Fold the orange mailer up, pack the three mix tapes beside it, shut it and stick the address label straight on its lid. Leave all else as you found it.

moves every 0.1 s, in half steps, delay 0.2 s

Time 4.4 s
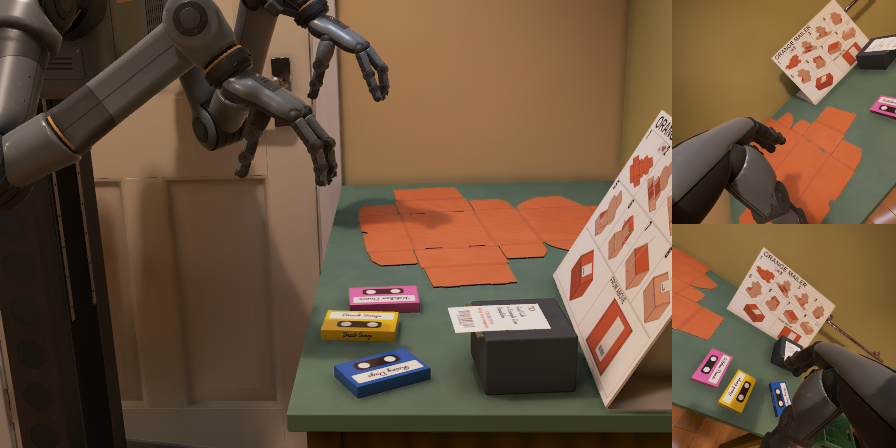C518 R479578547499600500597501474096t517487622i529606624m506607625r482607621e379577555 L499572653500600500403500525096t517513622i529394623m506393625r482393621e437592699

hold
R500494500 L500494500
R500480500e500482500 L500480500e500482500
R500464500e500464500 L500464500e498464500
R500454500e500456500 L498454500e500456500
R498452502e502456498 L498452500e504456497
R500454500e502456498 L500454500e504456497
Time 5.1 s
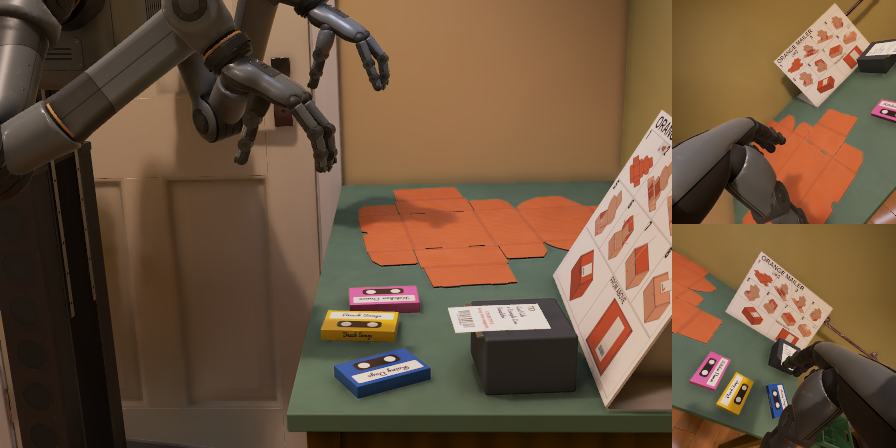C518 R479574546500600500597501474096t517487622i529606624m506607625r482607621e379573555 L500567653500600500403500525096t517513622i529394623m506393625r482393621e437588698

R500466500e496460503 L502466500e495462505
R500482500e495474505 L500482500e491474508
hold
hold
hold
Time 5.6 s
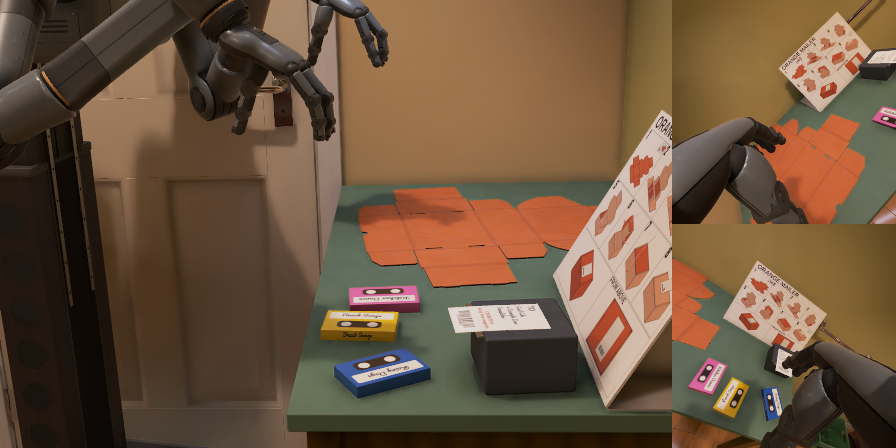C518 R479564546499600500597501474096t517487622i529606623m506607625r482607621e379562555 L499557653500600500403500525096t517513622i529394623m506393625r482393621e437577699

hold
hold
B500500496
B501500487
L500500500 B501500475
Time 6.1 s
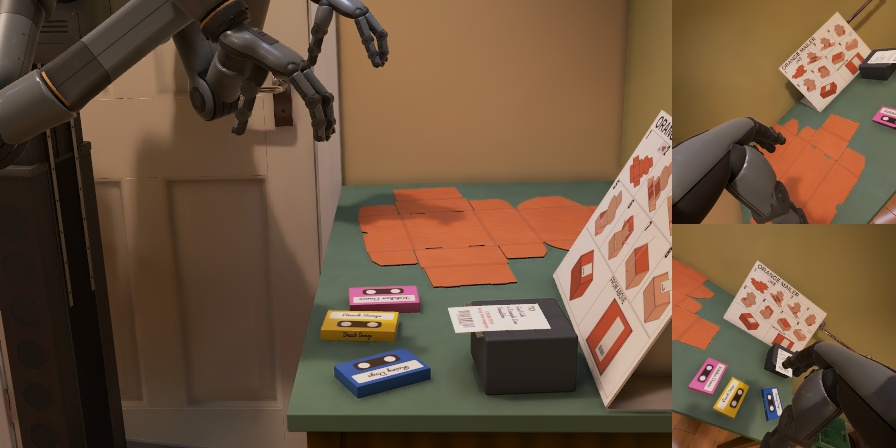C518 R479564546499600500597501474096t517487622i529606623m506607625r482607621e379562555 L499557653500600500403500525096t517513622i529394623m506393625r482393621e437577699

B501500463
R497500496 L499500496 B502500453
R495500497 B503500444
B503500436
B503500430
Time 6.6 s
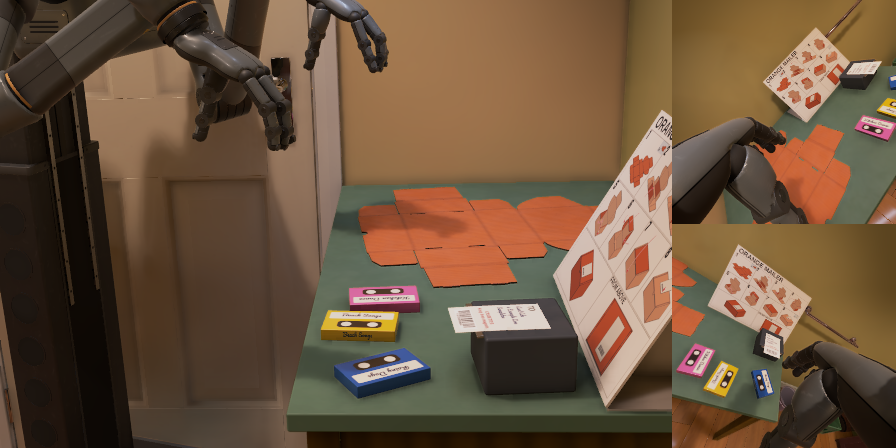C518 R464564535499600500593501462096t517487622i529606623m506607625r482607621e368562556 L498557638500600500407500537096t517513622i529394623m506393625r482393621e441577693

B503500425
R498498500 L498498498 B504500422
B504500421
R498500500 B503500422
B503500425
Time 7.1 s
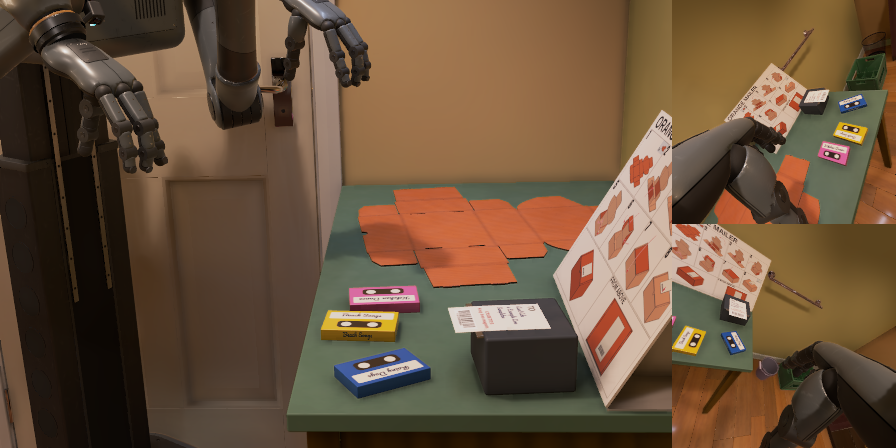C518 R427563517500600500579501439096t517487622i529606623m506607625r482607621e342562563 L488557607500600500421500561096t517513622i529394623m506393625r482393621e448577675

B503500429
L500500502 B503500435
R502500500 B503500442
L502500502 B503500451
B502500461
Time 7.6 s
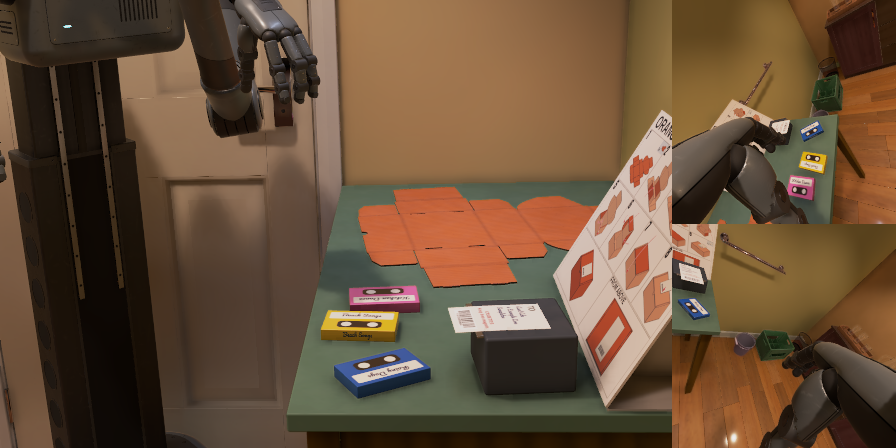C518 R388564510500600501560501420096t517487622i529606623m506607625r482607621e317562577 L471557580500600500440500580096t517513622i529394623m506393625r482393621e451577656

R502498502 L502500502 B501500473
B500500485
R504498501 L503500504 B502500495
B510500500
B523500501
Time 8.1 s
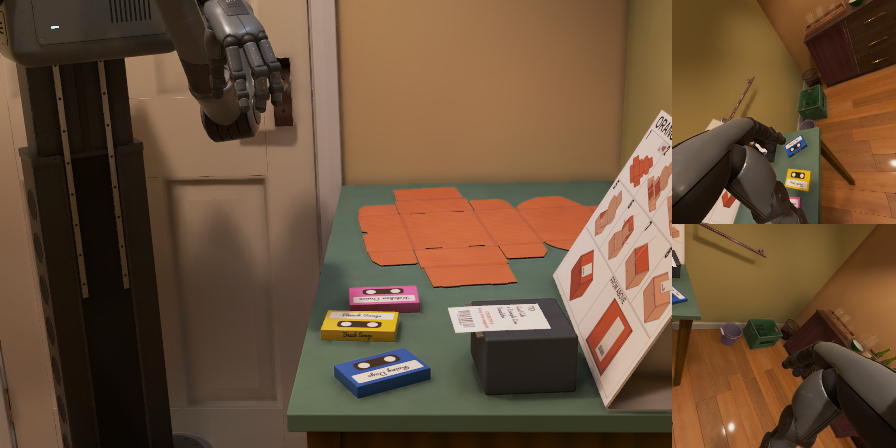C518 R371564510500600501550501414096t517487622i529606623m506607625r482607621e307562586 L462557570500600500449500586096t517513622i529394623m506393625r482393621e450577647

B537500500
B548500500
B555500499
B558500499
B559500499
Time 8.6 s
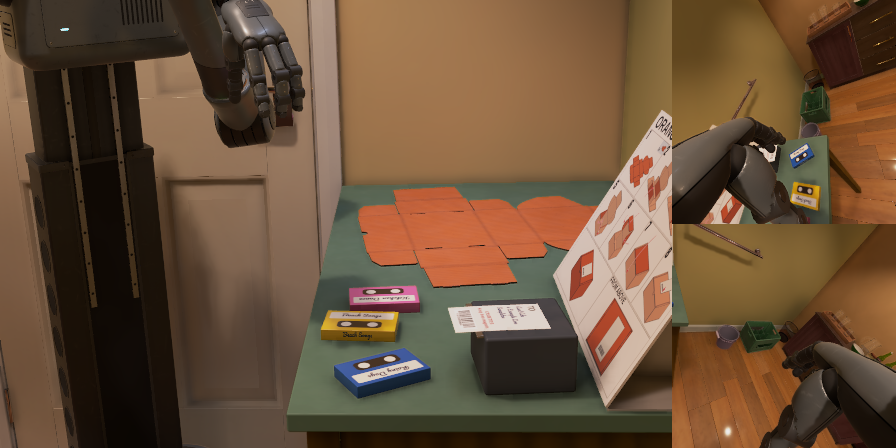C518 R381563494500600500550500414096t517487622i529606623m506607625r482607621e315562573 L471557556500600500449500586096t517513622i529394623m506393625r482393621e457577634

B555500499
B548500499
B537500499
B525500499
B511500500
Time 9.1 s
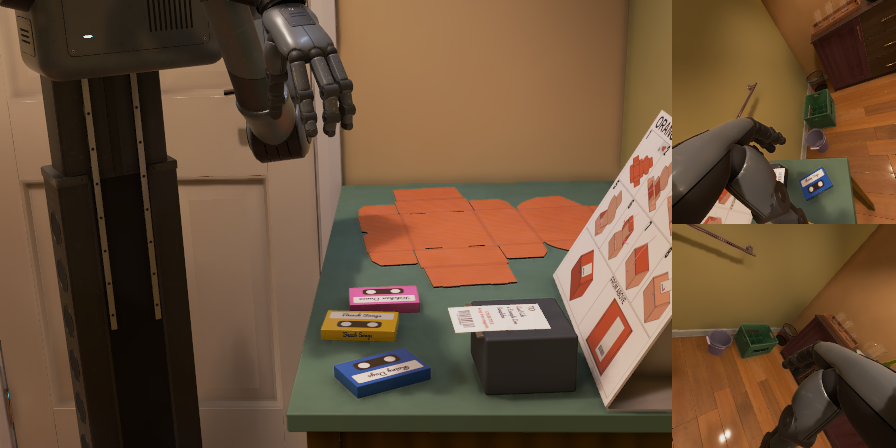C518 R395564470500600501550501414096t517487622i529606623m506607625r482607621e330562547 L485558531500600500449500586096t517513622i529394623m506393625r482393621e473577608

B502500504
B499500512
R499498504 B499500523
R506502497 L504502499 B500500533
B502500541
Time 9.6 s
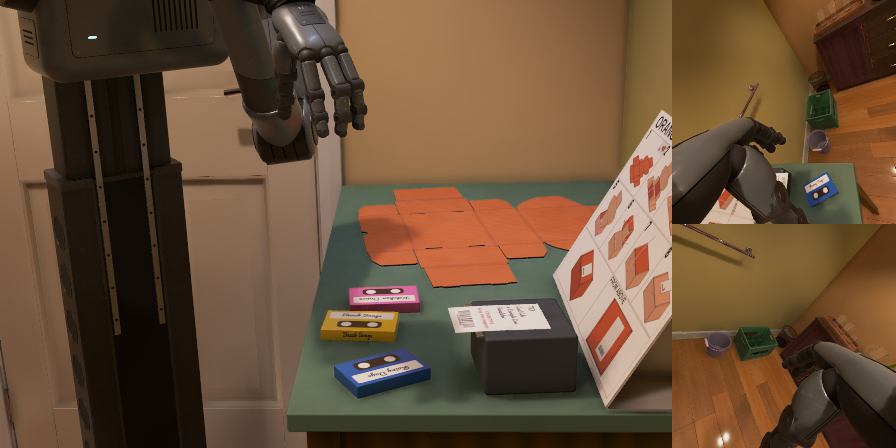C518 R400563465500600500552500414096t517487622i529606623m506607625r482607621e334562540 L489557528500600500448500585096t517513622i529394623m506393625r482393621e476577603

R506500499 B502500547
L502500502 B502500553
B502500560
B502500565
R502500502 B502500571
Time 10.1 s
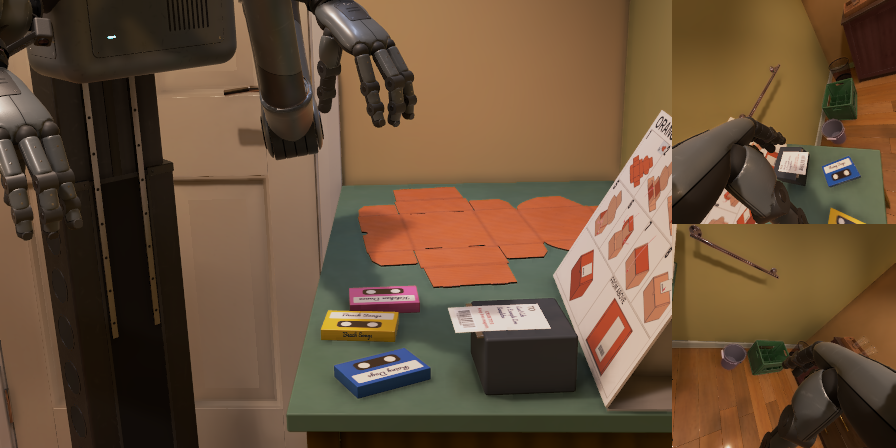C518 R428564464500600501566501425096t517487622i529606623m506607625r482607621e348562528 L504557541500600500434500575096t517513622i529394623m506393625r482393621e478578613

L502500502 B502500575
B502500578
B502500580
B503500582
B503500582
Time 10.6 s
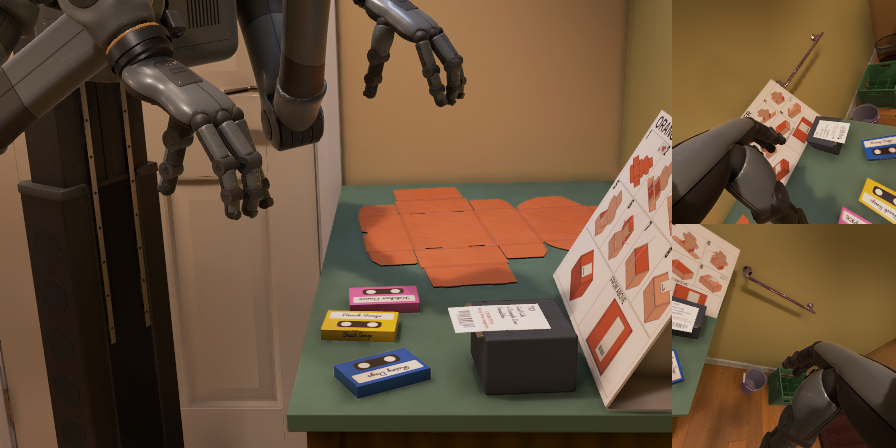C518 R470564474499600500584501446096t517487622i529606623m506607625r482607621e374562513 L522557569500600500416500554096t517513622i529394623m506393625r482393621e477578629

R502500500 B502500581
B502500579
B503500577
B502500572
B502500567
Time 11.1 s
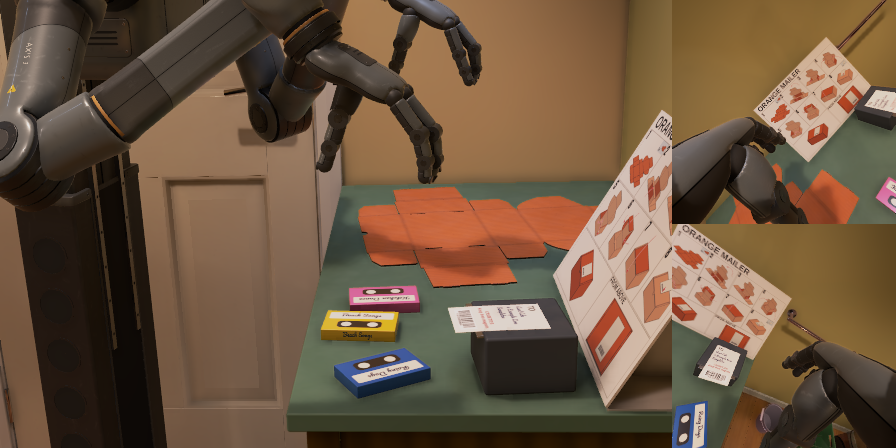C518 R508564494499600500596501471096t517487622i529606623m506607625r482607621e408562506 L532557600500600500404500528096t517513622i529394623m506393625r482393621e471578647

R498500498 B502500561
B502500554
L500500498 B501500548
B501500540
B501500532
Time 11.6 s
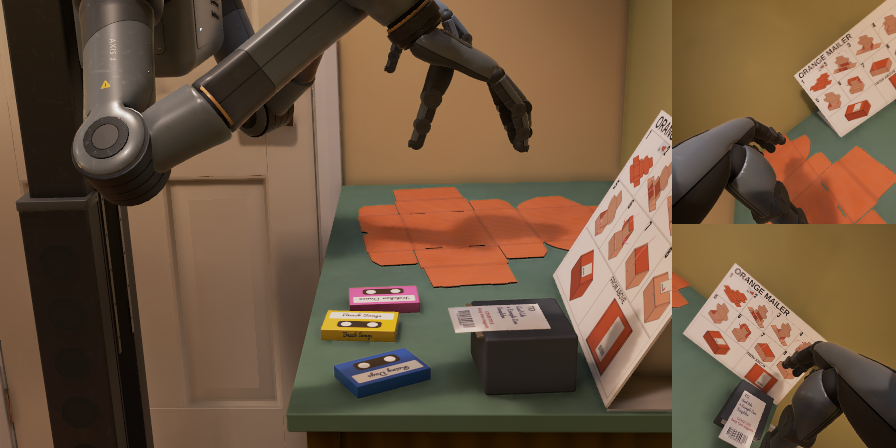C518 R537564522499600500600501497096t517487622i529606623m506607625r482607621e436562507 L532557631500600500400500502096t517513622i529394623m506393625r482393621e462578660

R498500498 B501500523
L500500498 B501500514
R497500496 L499500496
hold
L500498498
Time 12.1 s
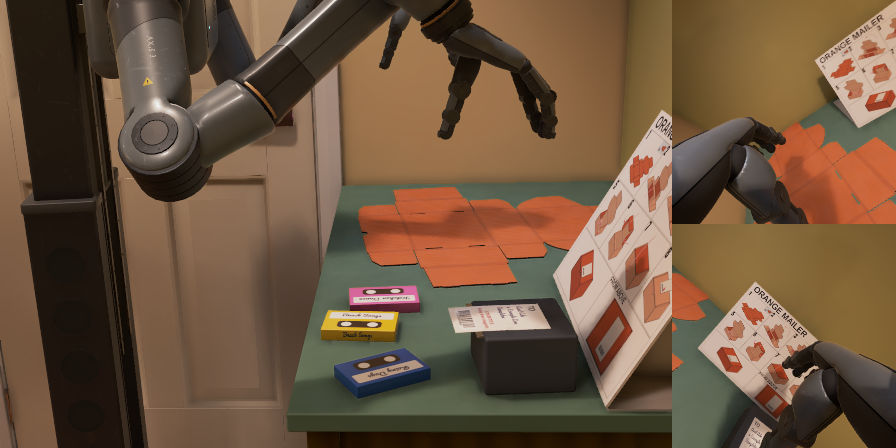C518 R545564534499600500600501506096t517487622i529606623m506607625r482607621e448562510 L531557642500600500400500493096t517513622i529394623m506393625r482393621e457578665

hold
L500500502
hold
hold
hold
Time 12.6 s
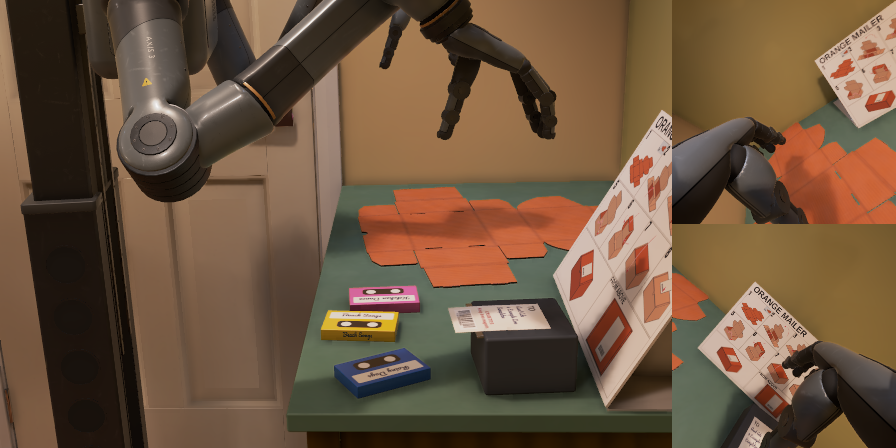C518 R545564533499600500600501506096t517487622i529606623m506607625r482607621e448562510 L531557641500600500400500493096t517513622i529394623m506393625r482393621e457577664

Lm500501500
Lm500515500r501508501
Lm500547486r503537497
Li500501500m500555466r505562472
Lm500541455r504554453
Lm500518465r501527452
Lm500505483
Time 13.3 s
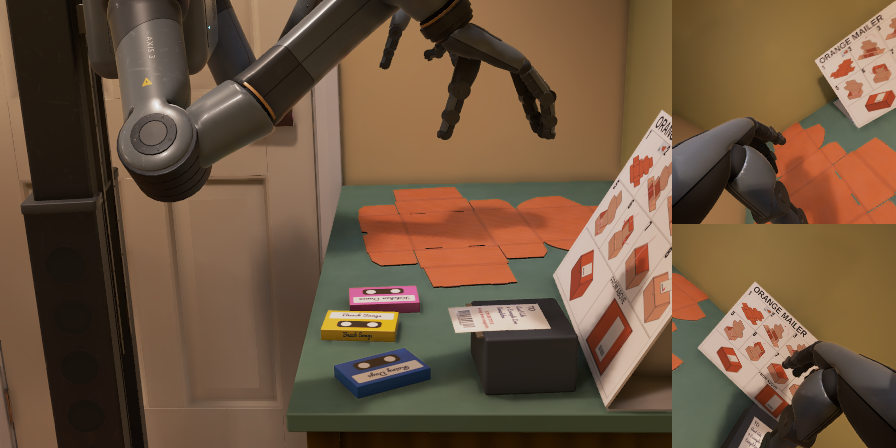C518 R545564533499600500600501506096t517487622i529606623m506607625r482607621e448562510 L531557641500600500400500493076t517513622i529395624m506446601r487446606e457577665

Lr500500490
Lr500499497
Rm500499500
Rm500485500r501492501 Lr500500499
Rm500453486r503463497
Ri500499500m500445466r505438472
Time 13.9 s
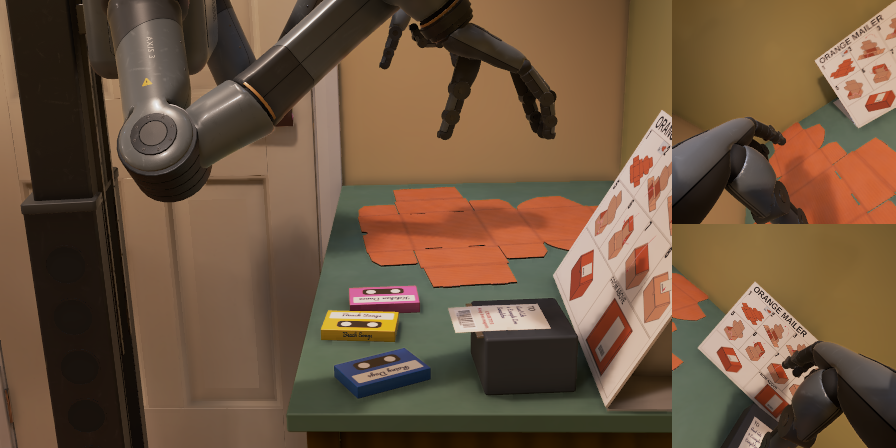C518 R545564533499600500600501506096t517487622i529606623m506607625r482607621e448562510 L531557641500600500400500493071t517513622i529395624m506456575r487460567e457577665

Rm500459455r504447451
Rm500482465r501473456
Rr500494476
Rr500498492
Rr500500495
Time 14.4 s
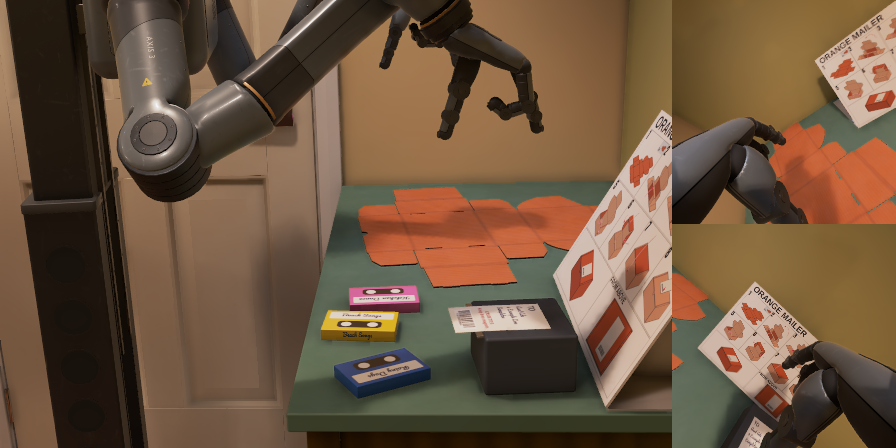C518 R545564533499600500600501506071t517487622i529605624m506545581r487540578e448562510 L531557641500600500400500493071t517513622i529395624m506456575r487460567e457577665

R505504505t500505502i499490502r500501496 L503506504502502502500t500495502i499510502e504500511
R514514518500502502500t500511502i498484500 L510518510505508507500t500489502i498516500e508498531
R529528535503504504500i499485498 L520538520509516513500i499515498e513494559
R546542556503506506500t500511500i499489492 L531560535514526518500t500489500i499511492e519490588
R558554576503506504500t500510495i499489485 L542580549514534522500t500490495i499511485e514486593
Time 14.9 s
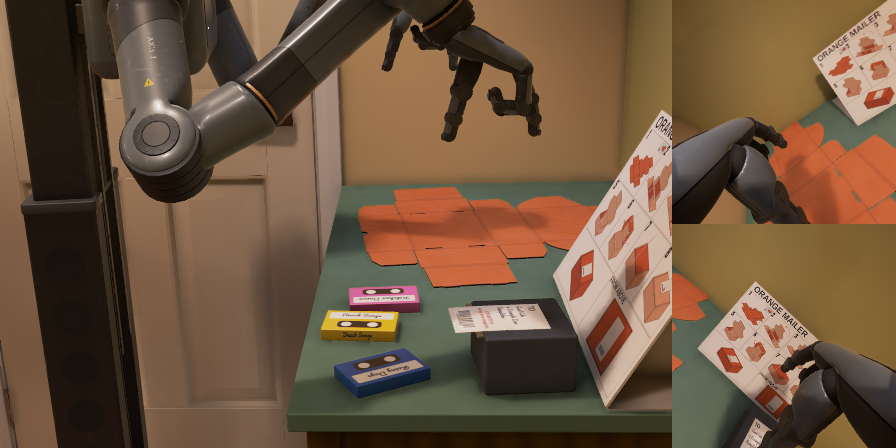C518 R546565535499600500600501506061t517492623i528595625m506543575r487540567e449562510 L531559642498600502400498496061t517508623i528405625m506456575r487460567e458577668

R567560595500506500500t500510491i499489488 L550594559510540522500t500490491i499511488e502486573
R569564605497506496500t500512485i500497493 L552602567506544519500t500488485i500503493
R569562611497502493500t500511488i500497498 L553604571500546512500t500489488i500503498
R563560616495496487500t500504500i500495498m500500499r500500499 L555602573496544503500t500496500i500505498m500500499r500500499
R560558621494492479500t500498501i500499500 L556602577491540494500t500503501i500501499r500500501
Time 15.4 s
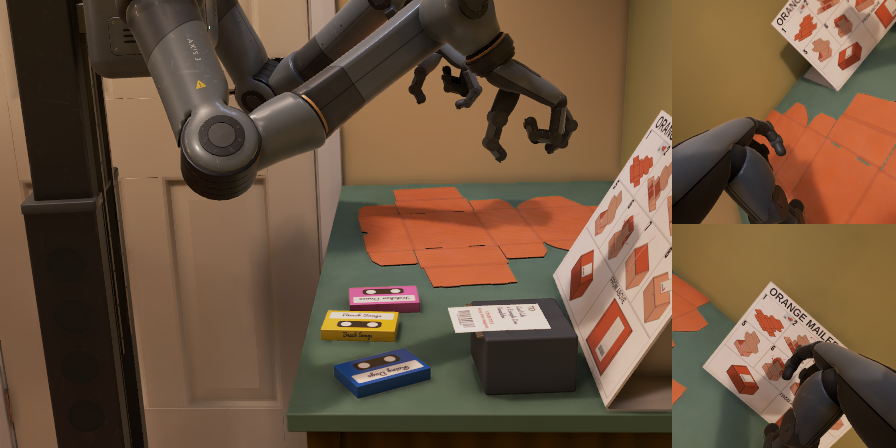C518 R562580556497600501600503500033t517511615i527577610m506543575r487540567e464565520 L542581656482597516406478527033t517489615i527423610m506456575r487460567e461574688

R554554622495486474500t500499499i500499500 L557596581487532484500t500501499i500501500r500500501
R549554625495480473500t501507496i500494498m500500498r500500499 L558590587487526474500t501492496i500506499m500500498r500500499
R541556628496470470500t500500498i500501500m500500501r500500501 L559582592489518465500t500500498i500500501m500500501r500500499
R533558626496458468500t500500499i500501501m500500501r500500501 L557572595492510459500t500500499m500500501
R517566619495444473500t499500498i500504501 L551558594494502458500t499501499r500500501
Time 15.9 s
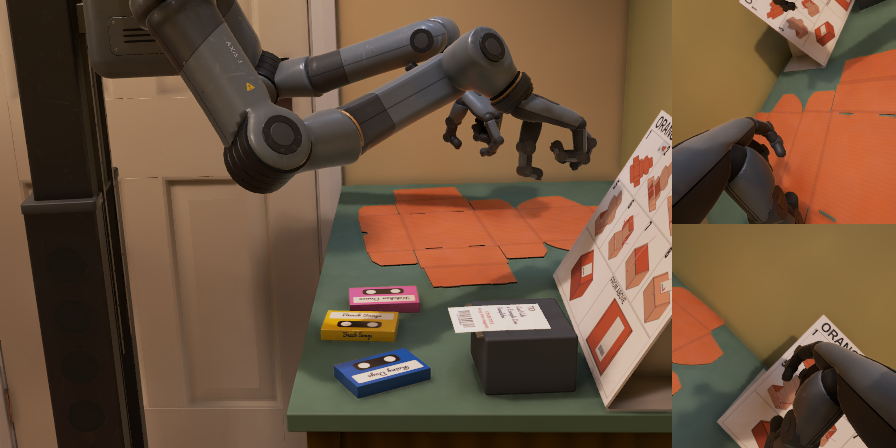C518 R579596589514599496598486510026t517516610i526573608m506544574r487540566e475569537 L558608677495599514420488558026t517484610i526427608m506456574r487460567e457571699

R498574604494434481500t500501498e522488508 L540544588499494462500t500499498
R484578574492432489500t500501499e534474485 L528532572502492469500
R476572533488438500500e543458469 L518520550504494479500
R477558507487450507500e544452467 L512510528504496487500
R482538493491468508500e537458472 L504504509501498494500
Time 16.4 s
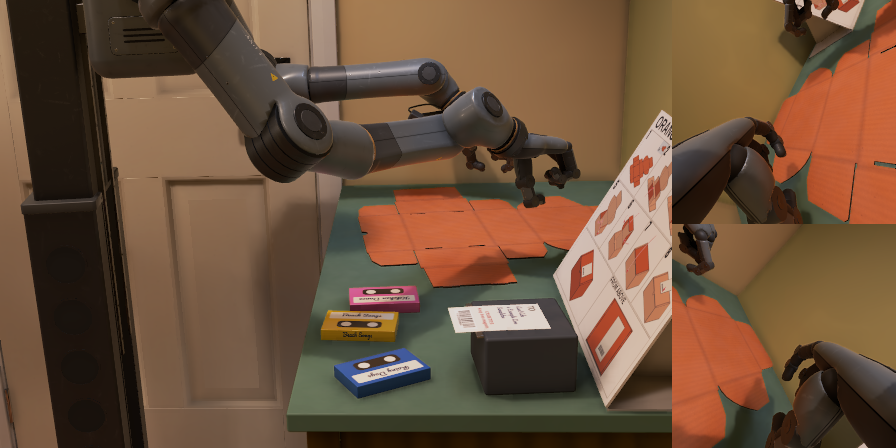C518 R583612617534594502579470553025t517518607i527575609m506543575r487540567e482566543 L571621699525596509421515559026t517483608i526425609m506456575r487460567e454571702

R490522490495482507500e525472481
R495508495e513486491
L500498500
hold
hold
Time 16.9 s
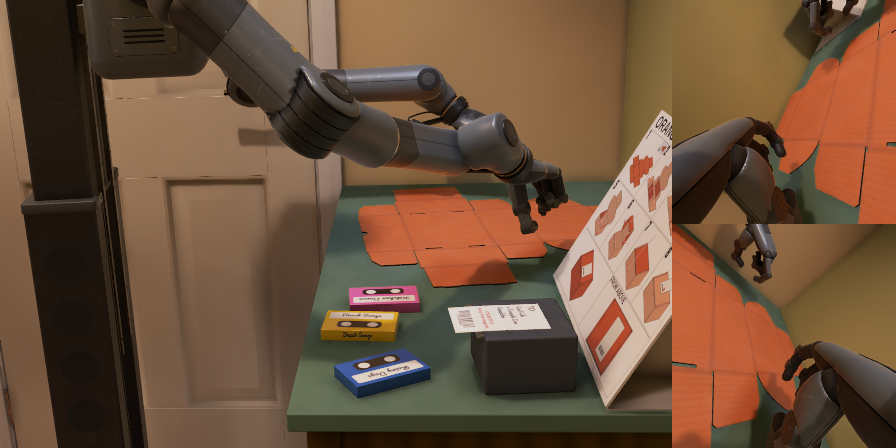C518 R579623618529596504558479579025t517518608i527575609m506543575r487540567e490558538 L573623704533594511421521558026t517483607i526425609m506456575r487460567e454571703

R500512498 L500514500
R500528498 L500530500
R500548498 L500546500
R502558498500502502500 L500556502500498498500
R500554500 L500552500
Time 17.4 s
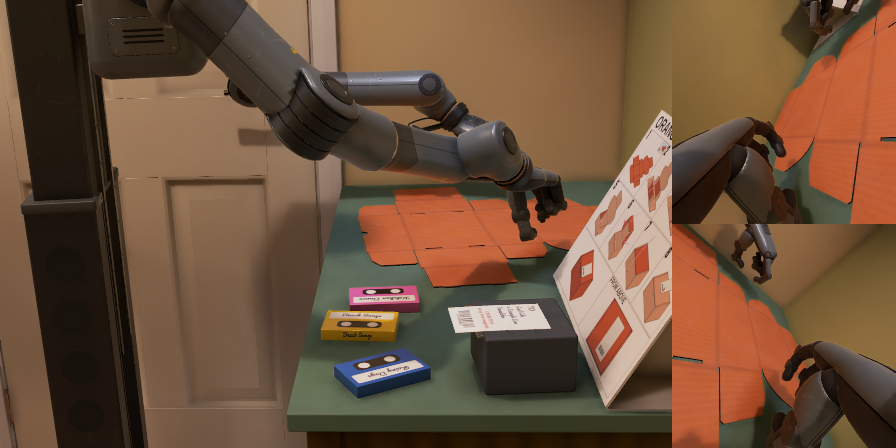C518 R579628618528596504558479579025t517518608i527575609m506543575r487540567e490559539 L574627704533594511421521558026t517483607i526425609m506456575r487460567e454571702

R499540504 L499540496
R498522509 L500522490
R496512513 L499510484
R500512518 L500510482t501500501
R501510516t502499501 L501508485t502500501
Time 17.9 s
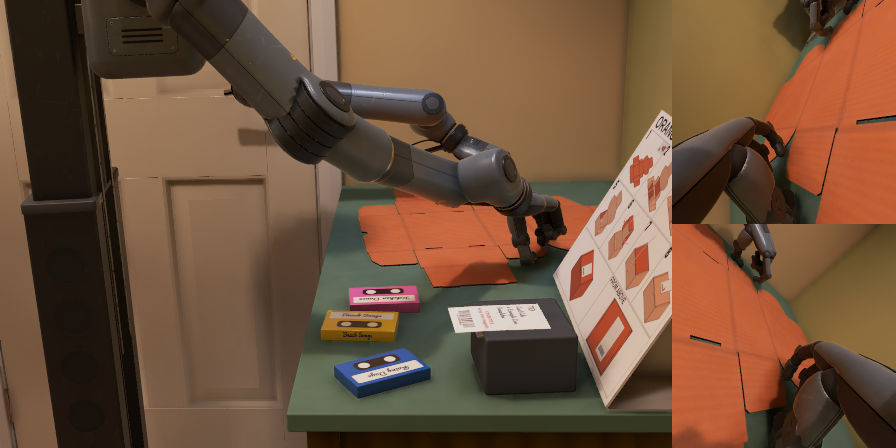C518 R578637619528596504559480578025t516518607i527575609m506543575r487540567e489562546 L573637703534593512421522557025t516482607i526425609m506456575r487460567e457571700

R500504512500500500500 L500502490
R498496509t503499502 L498494490t503500501
R498486509t504500501 L498486490t504500501
R496476509504500499500t505500501 L498476488498500498500
R494466513507500497500 L497466484493500497500
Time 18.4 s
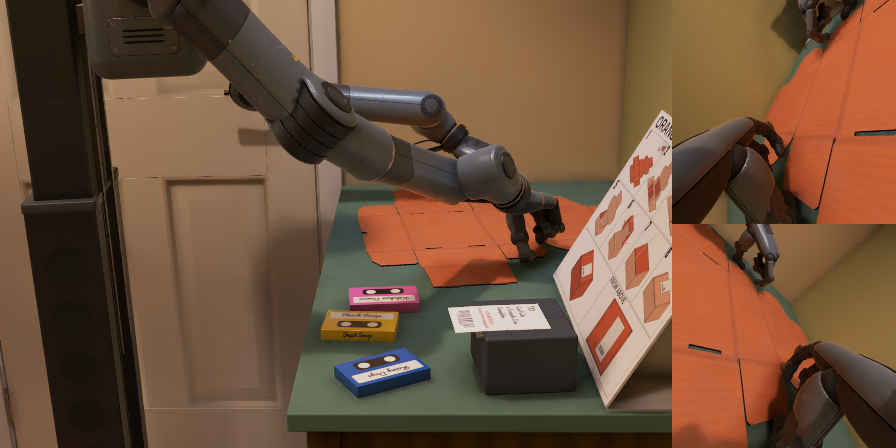C518 R578637621527596503559481579026t515517608i527575609m506543575r487540567e489562547 L573636701534593512421521558026t515483608i526425609m506456575r487460567e456572699

R496460519511500496500t505502499 L496460480491502494500t505498499
R496454529516498497500t505504498 L499456472484502491500t505497498e483506497
R496452540522498498500 L499458462476504492500t506496498e487504496
R495458556533504500500t506505497 L501468453465510499500t507496498e503496504
R497474568538510505500t506505498 L504484448458514506500
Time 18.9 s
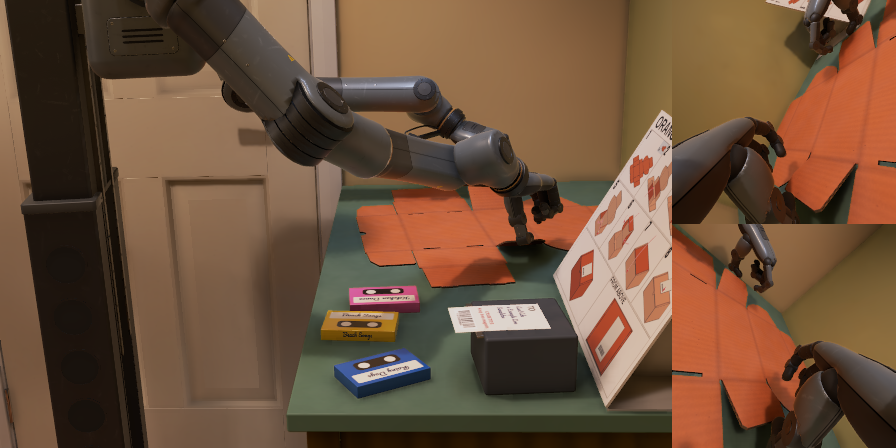C518 R578627624530595511557473577028t515514609i527575609m506543575r487540567e488561543 L573626697539592504423530557027t514484608i526425609m506456575r487460567e452573700

R502504571532522516500t506504499 L509504441460506516500t507499500
R508528564522532528500t504500501 L510524439464496523500
R511542547511536537500 L512542449476484533500t502504502
R510540533502532540500t500498501 L513538461490474541500
R505544526499528539500t499498501 L508544470496472542500t499502501
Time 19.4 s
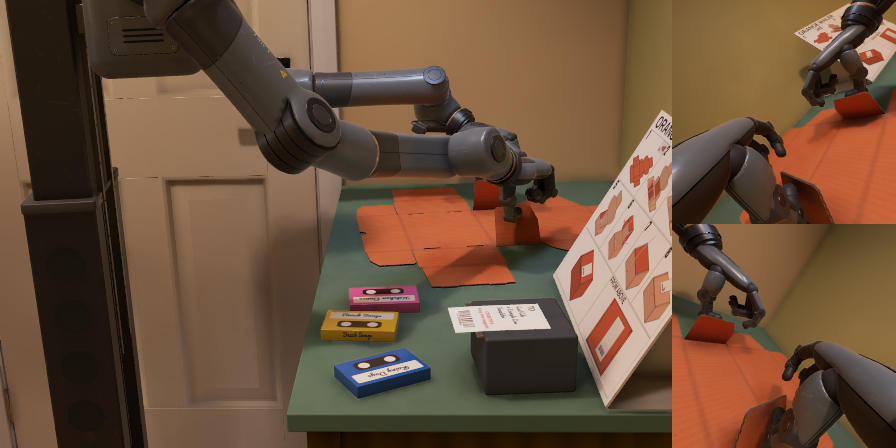C518 R578625641520593531574465557022t521521606i527575609m506543575r487540567e484567555 L574624682527592472420538547023t522480606i526425609m506456575r487460567e457572698

R505546524500522533500t498497501 L509548474497476535500t498502501
R502542520498514523500t497498501 L508544480499484525500t497502501
R503530514496508511500t497498501 L506532487500492512500t497501501
R501514506e510486518 L500516492
R500510500t499499502e506498497 L497510496t498500501
